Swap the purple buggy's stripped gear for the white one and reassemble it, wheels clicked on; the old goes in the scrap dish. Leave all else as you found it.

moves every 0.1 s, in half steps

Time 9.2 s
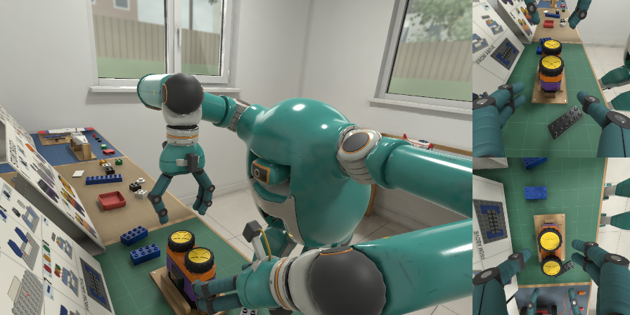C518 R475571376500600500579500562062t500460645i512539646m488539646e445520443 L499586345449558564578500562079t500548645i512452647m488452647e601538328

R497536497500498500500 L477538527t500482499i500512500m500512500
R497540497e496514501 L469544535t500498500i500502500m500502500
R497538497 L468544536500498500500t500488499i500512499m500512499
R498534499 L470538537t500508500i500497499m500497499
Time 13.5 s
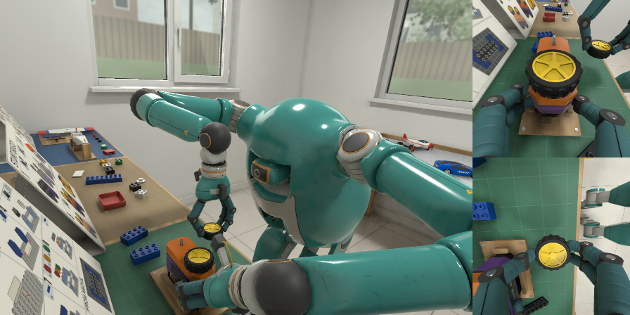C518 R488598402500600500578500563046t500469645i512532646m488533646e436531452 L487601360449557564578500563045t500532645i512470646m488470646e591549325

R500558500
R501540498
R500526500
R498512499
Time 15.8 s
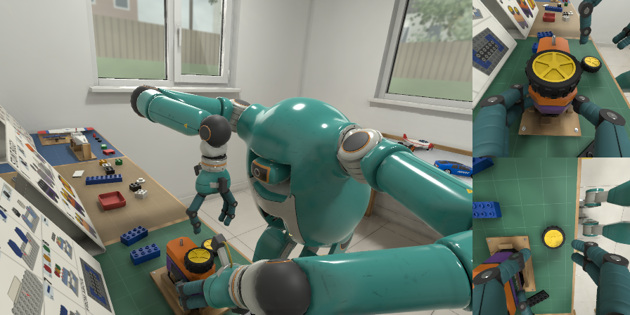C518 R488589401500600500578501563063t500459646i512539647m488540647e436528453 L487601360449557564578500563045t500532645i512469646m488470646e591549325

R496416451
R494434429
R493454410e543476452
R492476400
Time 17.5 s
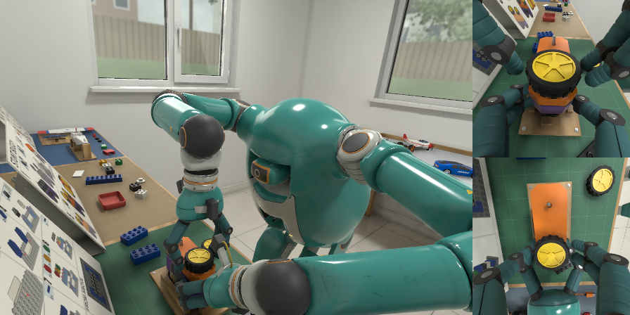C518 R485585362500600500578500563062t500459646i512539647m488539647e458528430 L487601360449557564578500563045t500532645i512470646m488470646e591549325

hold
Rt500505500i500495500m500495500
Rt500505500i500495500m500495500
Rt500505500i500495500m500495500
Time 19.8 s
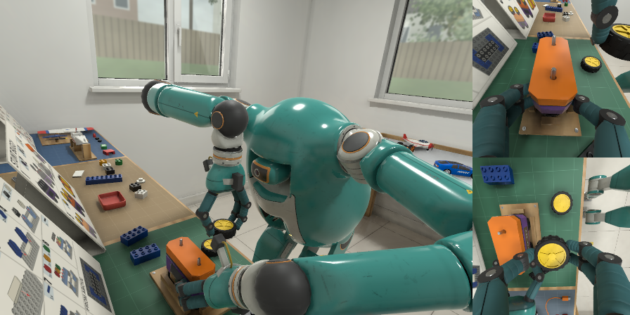C518 R497583384499600499578501563045t500468645i512530646m488531647e448524439 L487601360449557564578500563045t500532645i512470646m488470646e591549325

R517582534e489536501
R511590520e492544498
R504582507e495544496
R499568502e499536496
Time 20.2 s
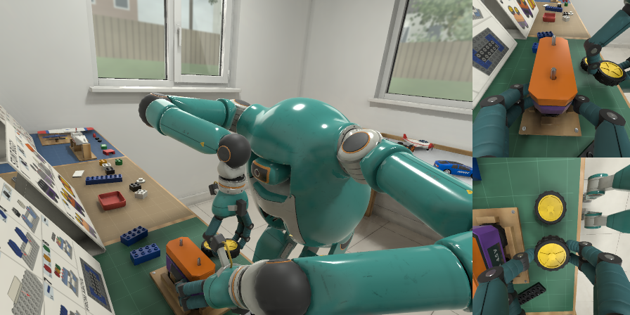C518 R499601389500600500578500563045t500468645i512530646m488531647e446532439 L487601360449557564578500563045t500532645i512470646m488470646e591550325

R500550500
R500532500
R498518499
R499508498
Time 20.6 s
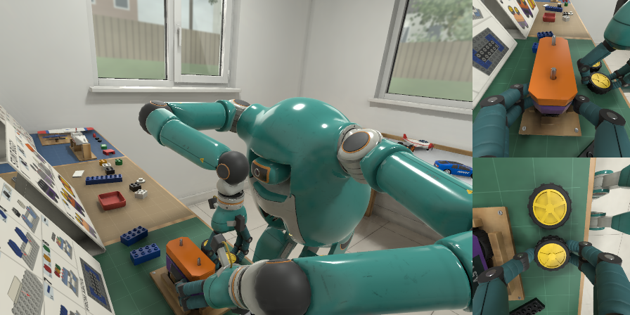C518 R499609389500600500578500563045t500468645i512530646m488531647e446537439 L487601360449557564578500563045t500532645i512470646m488470646e591549325

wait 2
Rt500523493i500482495m500481495
Rt500507499i500495499m500494499
Rt500499500i500501500m500501500
Rt500498500i500502500m500502500
Rt500497500i500503500m500503500
Rt500496500i500505500m500504500
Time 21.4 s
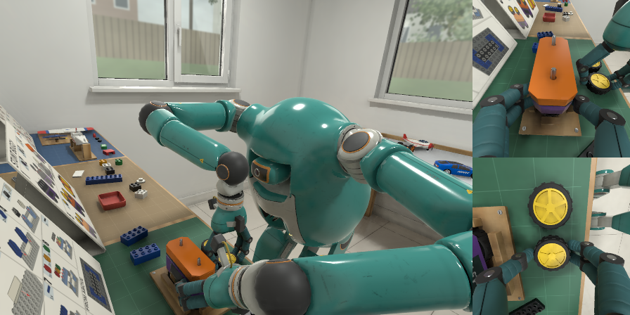C518 R499609389500600500578500563052t500465645i512533646m488534647e446537438 L487601360449557564578500563045t500532645i512470646m488470646e591549325

Rt500493500i500508500m500507500
Rt500495500i500506500m500505500
hold
Ri500501500
R500496500
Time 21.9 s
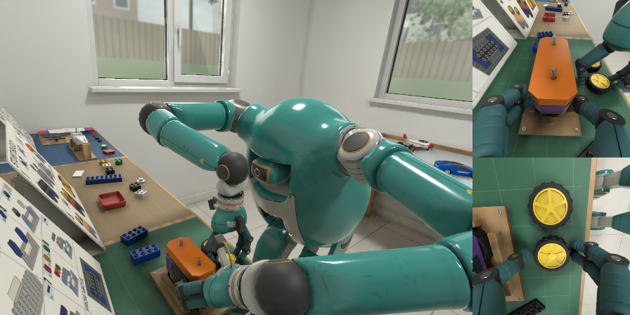C518 R499609389500600500578500563063t500459645i512539646m488539647e446537438 L487601360449557564578500563045t500532645i512470646m488470646e591549325

R500478500
R498458499
R497436497
R494420492
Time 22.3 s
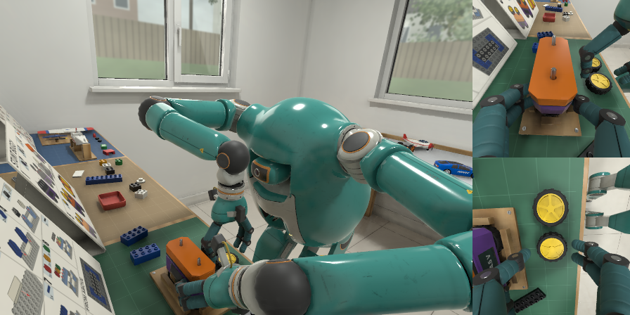C518 R499601389500600500578500563063t500459645i512539646m488540647e446533439 L487601360449557564578500563045t500532645i512470646m488470646e591549325

R485412481
R474416469e507452504
R459430455
R446448442
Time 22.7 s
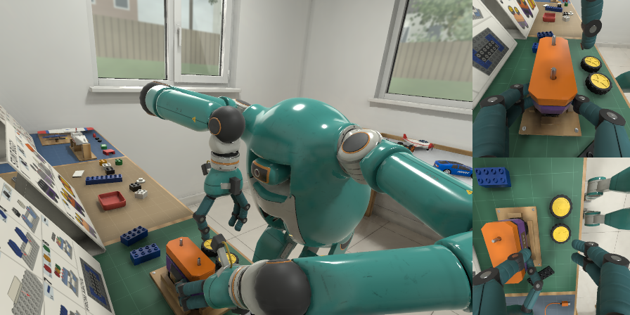C518 R494583383500600500578500563063t500459645i512539646m488540647e447523440 L487601360448557564578500563045t500532645i512469646m488470646e591550325

R436470433500502500500
R438494434
R455522449e513514485
R472540469
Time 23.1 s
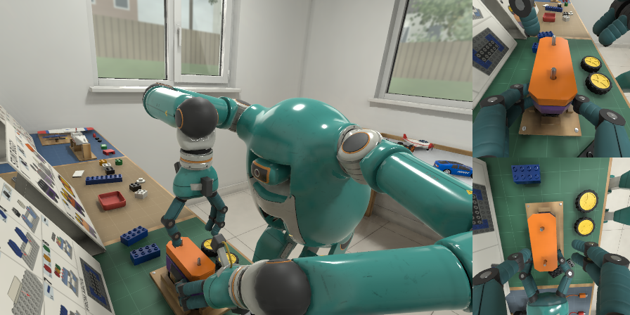C518 R482581371501600500578499562063t500459645i512539646m488540647e450525437 L487601360449557564578500563045t500532645i512470646m488470646e591550325

R488538486
R497532497
R500528500
R500524500
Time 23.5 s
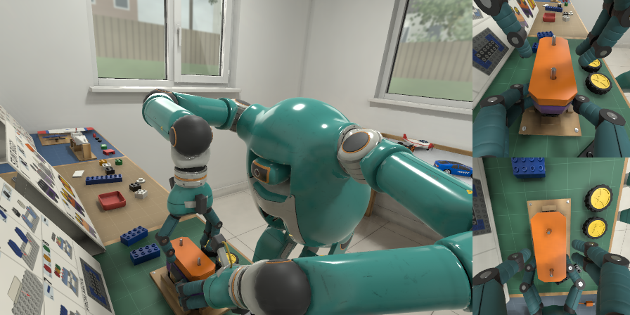C518 R480588369500600500578500562063t500459645i512539646m488540647e450529436 L487601360449557564578500563045t500532645i512470646m488470646e591550325

R500514500
hold
hold
Rt500501500i500499500m500499500
Rt500505500i500495500m500495500
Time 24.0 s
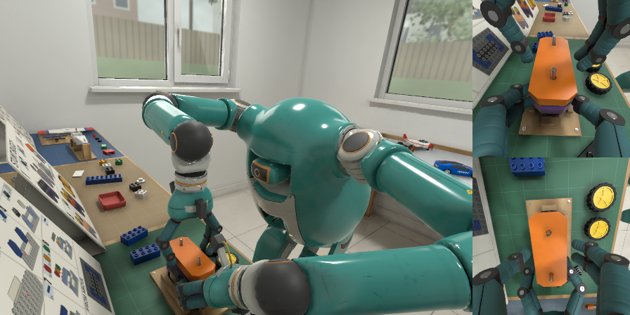C518 R480590369500600500578500562062t500460645i512539646m488539647e450530436 L487601360449557564578500563045t500532645i512470646m488470646e591550325

hold
Rt500505500i500495500m500495500
Rt500505500i500495500m500495500
Rt500505500i500495500m500495500
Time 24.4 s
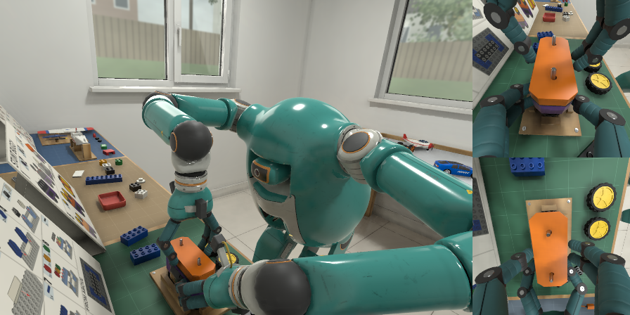C518 R480590369500600500578500562051t500465645i512533646m488534647e450530436 L487601360449557564578500563045t500532645i512470646m488470646e591550325

Rt500499500i500495500m500495500
Rt500499500i500495500m500495500
Rt500504500i500498500m500497500
Rt500513498i500495499m500494499
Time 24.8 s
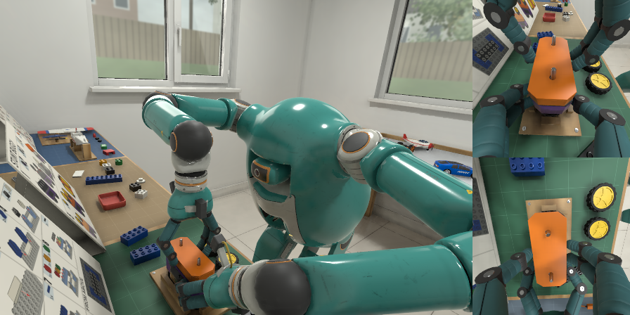C518 R480590369500600500578500562049t500464646i512531647m488530647e450530436 L487601360449557564578500563045t500532645i512470646m488470646e591550325

Rt500520496i500491498m500491498
R499490498i500489497m500489497
R499472498t500518495i500487497m500487497
R500458500i500486497m500486497
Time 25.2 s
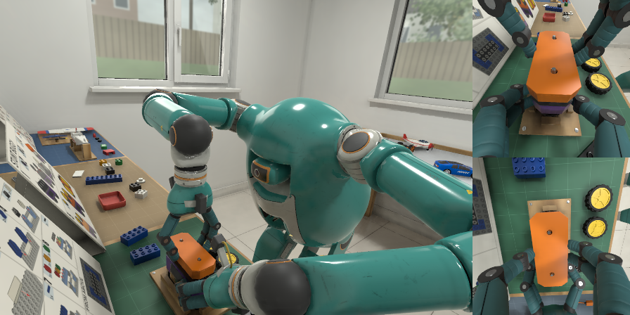C518 R480586369500600500578500562046t500467645i512531647m488531647e450528436 L487601360449557564578500563045t500532645i512470646m488470646e591550325

R500454500
R497458516
R494466542e473472534
R487478571e454474555
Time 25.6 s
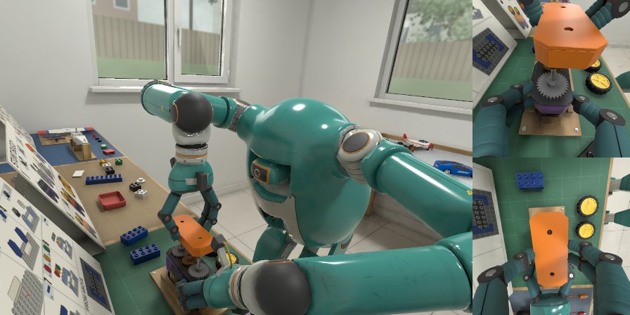C518 R479577375500600499578501562046t500467645i512531647m488531647e448523440 L487601360448557564578500563045t500532645i512470646m488470646e591550325

R484490595 Le498496499
R483498608
R484502610
R485506608
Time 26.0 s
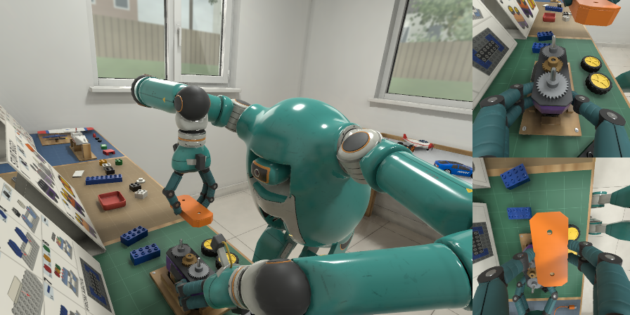C518 R476577398499600499578501562046t500467645i512531647m488531647e435521457 L487601360449557564578500563045t500532645i512469646m488470646e591549325

R485512608
R485532600503500497500
R486558588e470522572
R489580566
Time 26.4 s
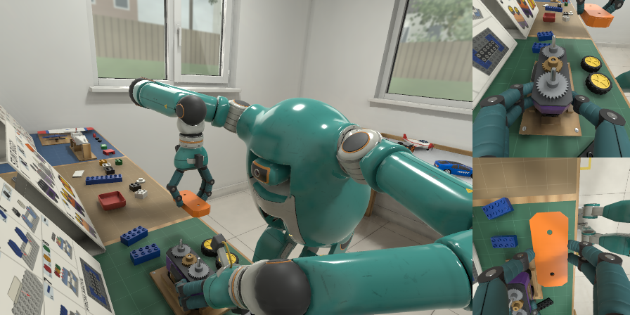C518 R473586418500600499578501562046t500467645i512531647m488531647e427523474 L487601360449557564578500563045t500532645i512469646m488470646e591549325

R494594540
R496594520
R498584508
R500562500
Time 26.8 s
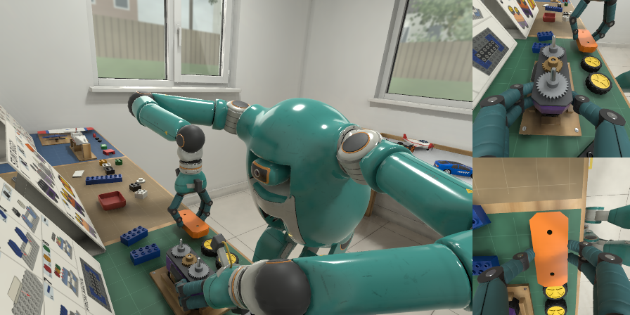C518 R472605422500600500578500562046t500467645i512531647m488531647e424534478 L487601360449557564578500563045t500532645i512469646m488470646e591549325

R501540498
R501520498
R498508499
hold
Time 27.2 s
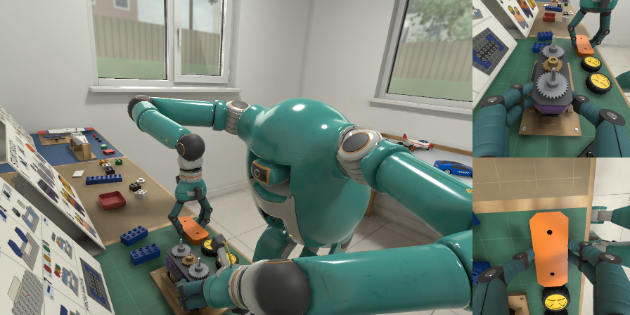C518 R472608422500600500578500562046t500467645i512531647m488531647e424538477 L487601360449557564578500563045t500532645i512469646m488470646e591549325

hold
R500500500t500516496i500487497m500487497
Rt500508499i500494499m500494499
Rt500499500i500501500m500501500
Rt500498500i500502500m500502500
Rt500497500i500503500m500503500
Rt500497500i500504500m500504500
Rt500495500i500505500m500506500
Rt500496500
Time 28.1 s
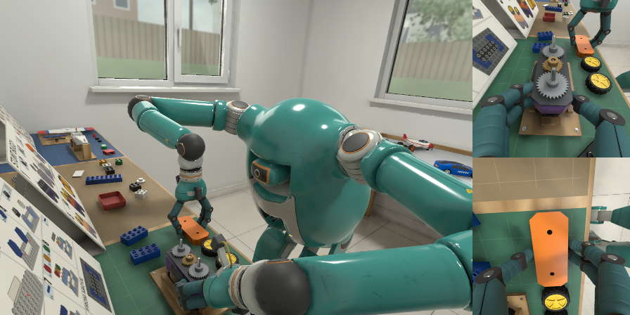C518 R472608422500600500578500562055t500463645i512535647m488536647e424538477 L487601360449557564578500563045t500532645i512469646m488470646e591549325

Ri500503500m500503500
Rt500499500
hold
R499492498
R499480498
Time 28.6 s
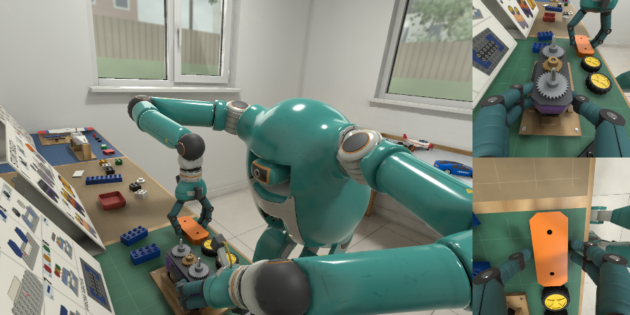C518 R472608422500600500578500562060t500460645i512538647m488538647e424538477 L487601360449557564578500563045t500532645i512469646m488470646e591549325

R498472499
R500470500
R500478500
hold
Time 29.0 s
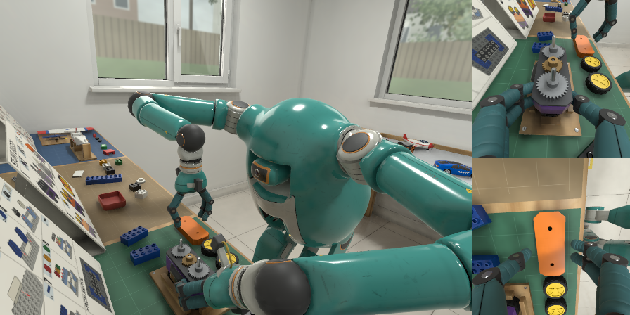C518 R472602422500600500578500562061t500460645i512538647m488538647e424534478 L487601360449557564578500563045t500532645i512469646m488470646e591549325

hold
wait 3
R499502498
hold
hold
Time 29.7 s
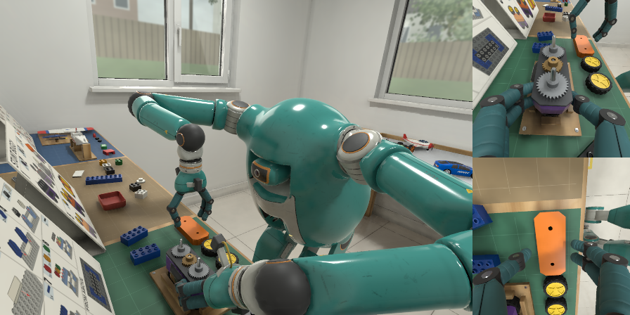C518 R472602422500600500578500562061t500460645i512538647m488538647e424534478 L487601360449557564578500563045t500532645i512469646m488470646e591549325

R501494498t500501500i500499500m500499500e503490497
R500466494t500509500i500491500m500491500e505472497
R500436487t500512500i500488500m500488500
R502418471t500512500i500488500m500488500
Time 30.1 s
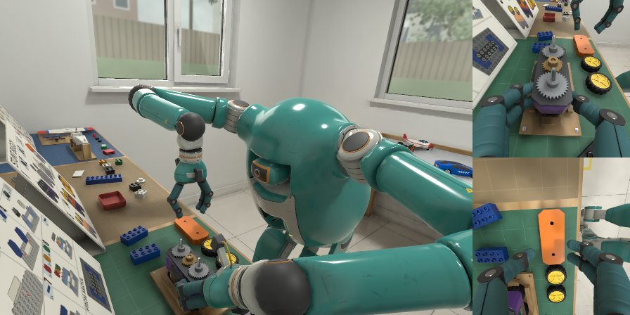C518 R472593420500600500578500562044t500469646i512530647m488530647e425529477 L487601360449557564578500563045t500532645i512469646m488470646e591549325

R506418452t500512500i500488500m500488500
R509434428t500504499i500497499m500496499
R512456410502500499500t500502500i500497500m500497500e534478422
R514476398t500503499i500498499m500497499e538492415
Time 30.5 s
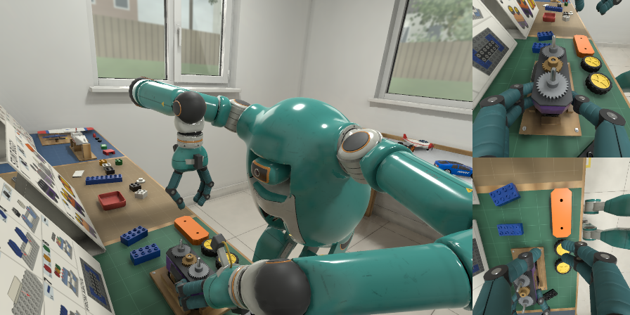C518 R475580404501600501578498562031t500475645i512524646m488523647e430523466 L487601360449557564578500563045t500532645i512469646m488470646e591549325

R513490393501500498500t500509497i500492498m500492498e542500416
R513500393501498498500t500501500i500499500m500499500e548508414
R514502391501498498500t500505499i500496499m500496499e554508418
R513506393501500498500t500498502i500501501m500501501e561506420
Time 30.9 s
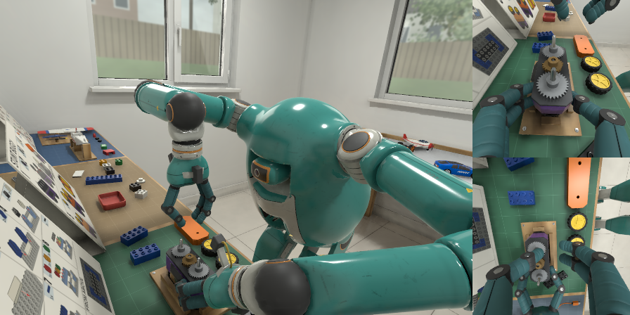C518 R478579381504600503578495563022t500481644i512519645m488519646e441523447 L487601360449557564578500563045t500532645i512469646m488470646e591549325

R513514402t500503500i500497500m500497500
R508530429t500498501i500501501m500501501
R503548461
R498542485t500498501
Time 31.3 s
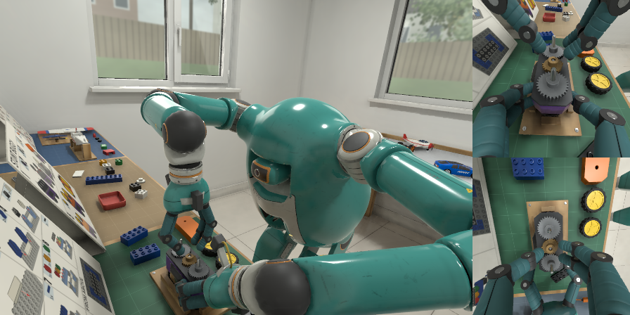C518 R480586369504600504578495562022t500480645i512519646m488519646e451528436 L487601360449557564578500563045t500532645i512469646m488470646e591549325

R497526495
R501520498
R500520500
hold
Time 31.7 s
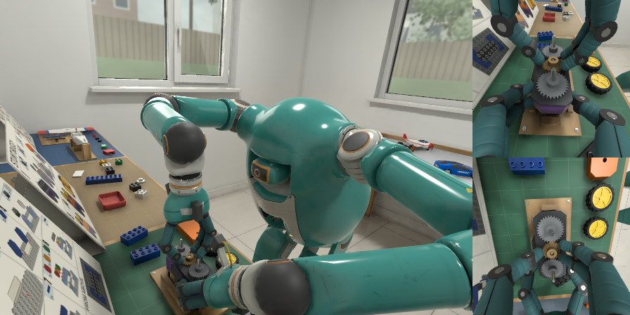C518 R479590368504600503578495562023t500479646i512520646m488519647e451531435 L487601360449557564578500563045t500532645i512469646m488470646e591549325

hold
hold
Rt500505500i500496500m500495500
hold
Rt500505500i500496500m500495500
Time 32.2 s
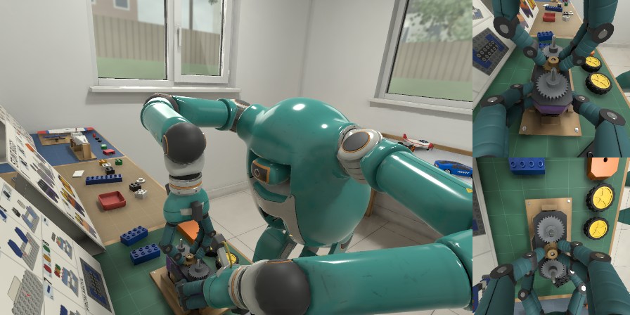C518 R479590368504600503578495562018t500482646i512517646m488517647e450531435 L487601360449557564578500563045t500532645i512469646m488470646e591549325

Rt500500499i500495500m500495500
hold
Rt500507498i500497499m500495498
Rt500509497i500497498m500495497
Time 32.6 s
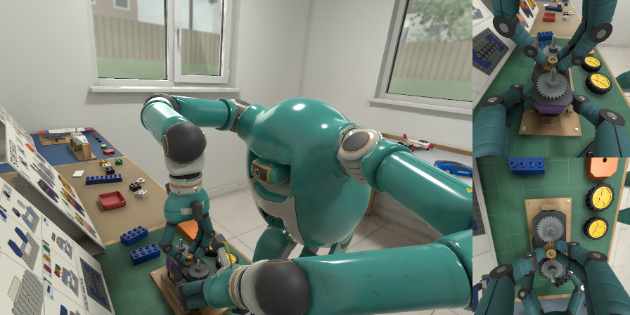C518 R480590369504600503578495562013t500484645i512514646m488515647e450531435 L487601360449557564578500563045t500532645i512469646m488470646e591549325

Rt500510497i500497498m500494497
Ri500496498
Rt500508497i500495498m500492497
Rt500508497
Rt500509497i500494498m500491497
R501500498t500510496i500493497
R501496498t500511496m500490496
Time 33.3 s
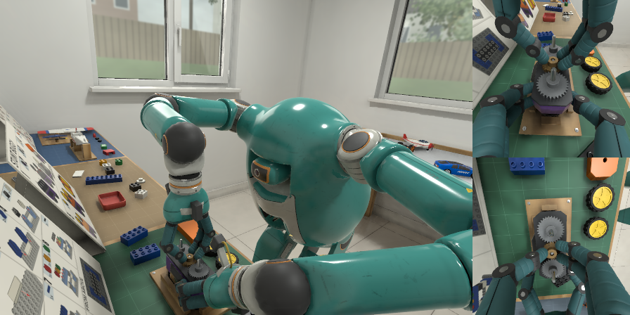C518 R479590368504600503578495562011t500486644i512514646m488516647e450531435 L487601360449557564578500563045t500532645i512469646m488470646e591549325

R501488498i500492497m500489496
R498482499t500509497i500494498m500491497
R498480499
R494472505500502500500
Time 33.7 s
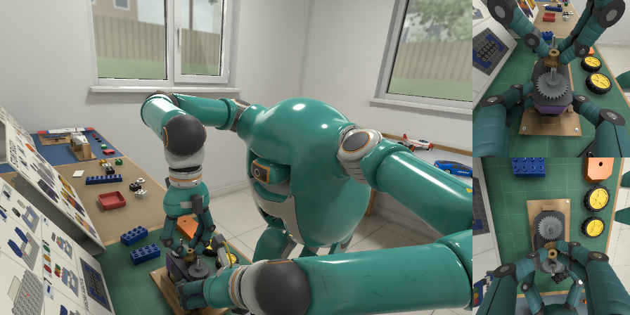C518 R479586369504600503578495562011t500487644i512515646m488516647e451529435 L487601360449557564578500563045t500532645i512469646m488470646e591549325

R488456513500506500500
R473454527501514498500e477468529
R455472547501526498500
R442492562500534500500
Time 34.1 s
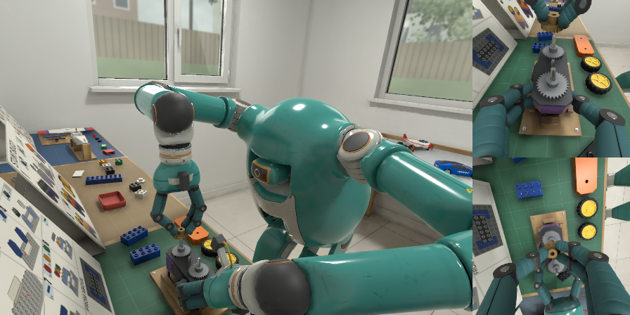C518 R472578376504600502586495550011t500487644i512515646m488516647e445524442 L487601360448557564578500563045t500532645i512469646m488470646e591549325

R438500569502536501500
R438500569502536499500
R436500569502538499500e453494582
R435500570501538498500e459492582
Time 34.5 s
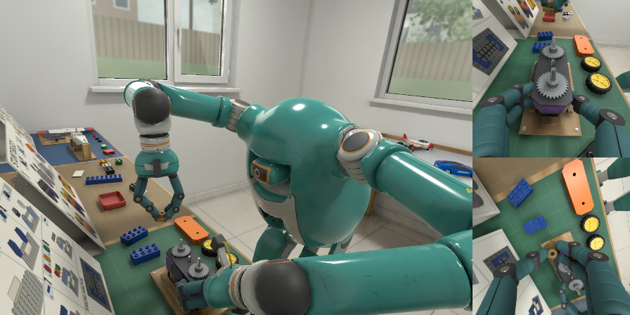C518 R459578392505600501597495525011t500487644i512515646m488516647e433524459 L487601360449557564578500563045t500532645i512469646m488470646e591549325

R438500569500536500500e465492583
R437502571502536501500e469494583
R435502570502538499500
R436500569501536498500
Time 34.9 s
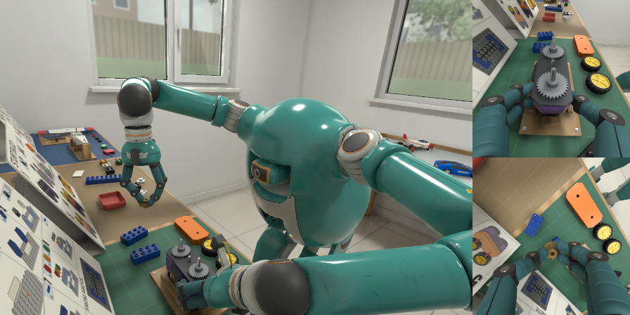C518 R445579407506600499600494497011t500487644i512515646m488516647e427523477 L487601360449557564578500563045t500532645i512469646m488470646e591549325

R436500569500536500500
R436500569502536501500
R436500569502536501500e498492579
R436500569500538500500
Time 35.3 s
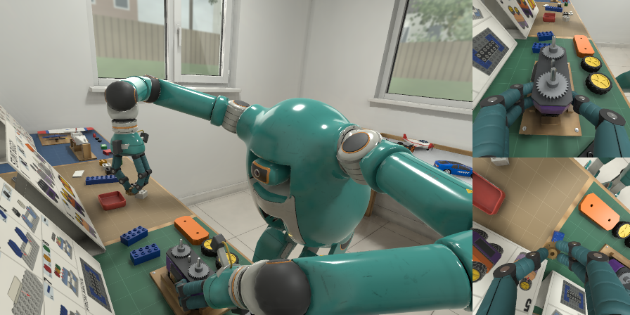C518 R431578422505600498595495470011t500487644i512515646m488516647e424522495 L487601360449557564578500563045t500532645i512469646m488470646e591549325

R438500569500538500500
R438502569502536501500
R435502570502536501500
R436502569500536500500
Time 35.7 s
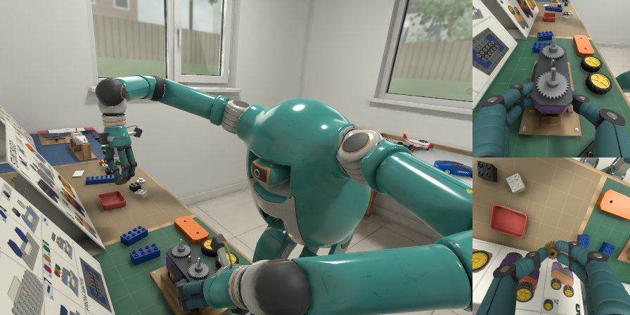C518 R418579438504600497584495446011t500487644i512515646m488516647e426523511 L487601360449557564578500563045t500532645i512469646m488470646e591549325

R438504567500536500500e515496556
R442510562502538501500e514498550
R449520554502538501500e513500541
R457540548500530500500
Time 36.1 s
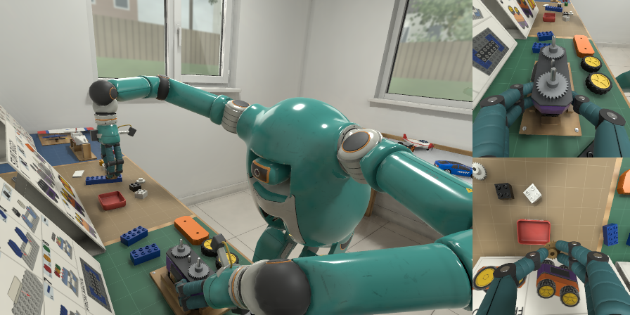C518 R406582450503600496566495425011t500487644i512515646m488516647e428522521 L487601360449557564578500563045t500532645i512469646m488470646e591549325

R462562543500520500500
R471574533500510500500
R482576518500504500500
R492558506
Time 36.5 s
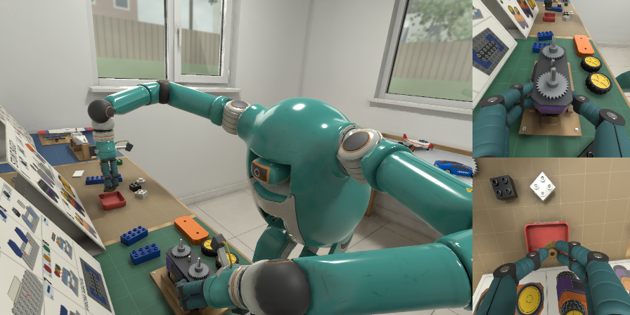C518 R401597457504600496560494420011t500487644i512515646m488516647e429527525 L487601360449557564578500563045t500532645i512469646m488470646e591549325

R498526499
R500506500
hold
hold
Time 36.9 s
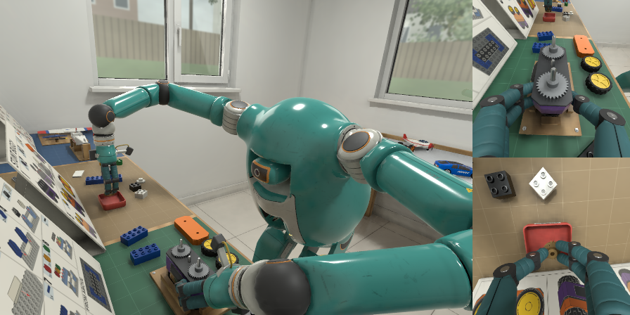C518 R401599457503600496560495420011t500487644i512515646m488516647e429528525 L487601360449557564578500563045t500532645i512469646m488470646e591549325

R504512507
R506524514
R505530512
R501530504
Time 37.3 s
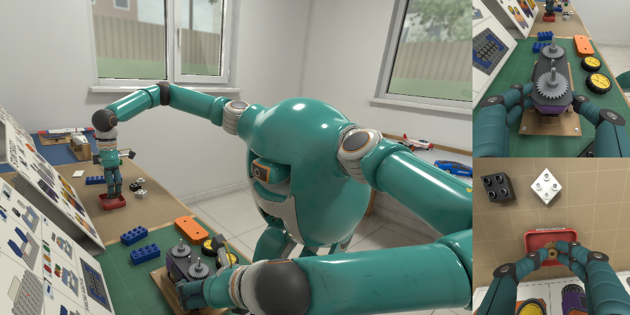C518 R402603459503600496560495420011t500487644i512515646m488516647e429528527 L487601360449557564578500563045t500532645i512469646m488470646e591549325

R500526500
R500522500
hold
R498504499
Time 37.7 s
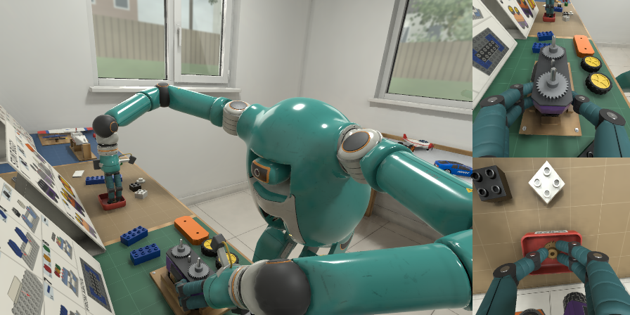C518 R402607459503600496560495421011t500487644i512515646m488516647e429530527 L487601360449557564578500563045t500532645i512469646m488470646e591549325

hold
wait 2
Rt500505498i500496498m500493497
Rt500498500i500500499m500498499
Rt500494501i500503500m500501499
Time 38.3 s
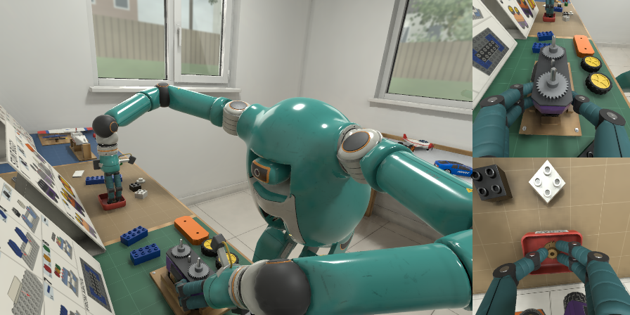C518 R402607459503600496560495421012t500486645i512514646m488516647e429530527 L487601360449557564578500563045t500532645i512469646m488470646e591549325

Rt500494501i500504501m500502500
Rt500494501
R501498498t500497500
R501482498t500499500m500501500
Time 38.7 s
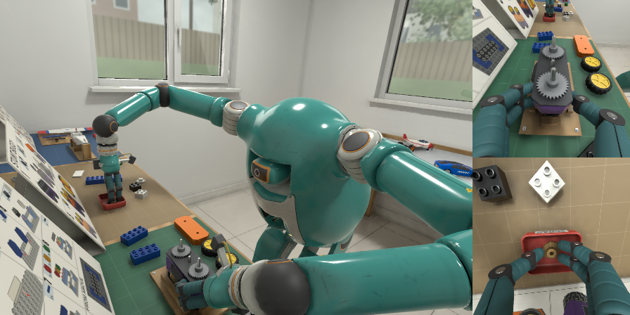C518 R402607459503600496560495421021t500480645i512518647m488518647e429530527 L487601360449557564578500563045t500532645i512469646m488470646e591549325

R500464500t500501500
R500448506
R501440517
R505446545
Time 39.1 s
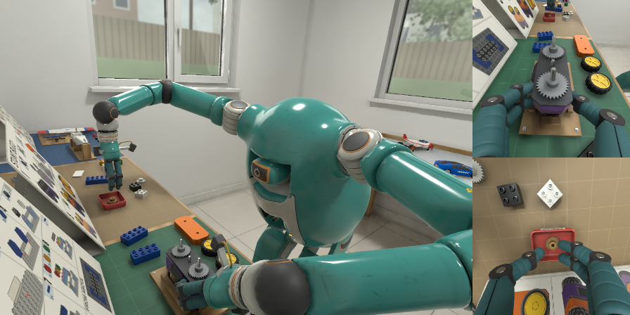C518 R403595462503600495561495421020t500481645i512518647m488518647e431527530 L487601359449557564578500563045t500532645i512469646m488470646e591549325

R511462574
R515480590
R516494594
R515500596
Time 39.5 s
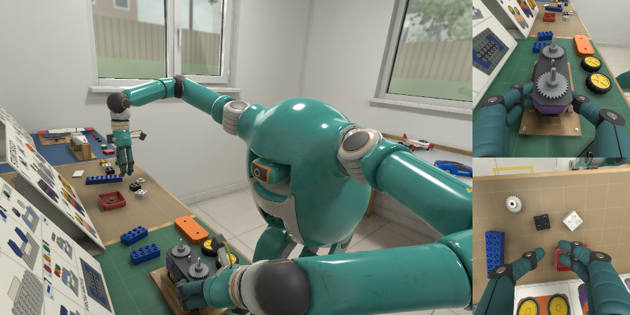C518 R406591481502600496561495421020t500481645i512518647m488518647e440522544 L487601359449557564578500563045t500532645i512469646m488470646e591549325

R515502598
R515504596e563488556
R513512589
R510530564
